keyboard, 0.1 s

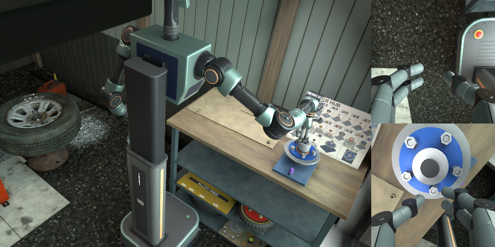R 638 984 1179, 0 100 0, -1 0 -100, 24, tips 0 -21 145, 12 20 147, -12 20 147. L -262 1368 1477, -11 99 6, 73 12 -67, 30, tips 0 24 145, 12 -23 147, -12 -23 147. Base. Camera 2028, 4 62 79, 100 -6 0

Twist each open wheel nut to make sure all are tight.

R> d5 s2 q7
